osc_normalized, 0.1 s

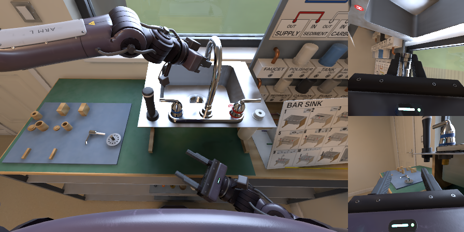R 290 -34 184, 46 86 19, 88 -47 0, 66. L 580 -104 350, 48 -71 -53, 83 56 -1, 24. Base. Head 0 53. Camera 129 -1 646, 60 0 -80, 0 -100 0

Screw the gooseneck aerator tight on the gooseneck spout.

[0.000, 0.000, 0.000, 0.000, 0.000, 0.000, -0.20, 0.000, 0.000, 0.000, 0.000, 0.000, 0.000, 0.29, 0.000, 0.000, 0.000, 0.000, 0.000]
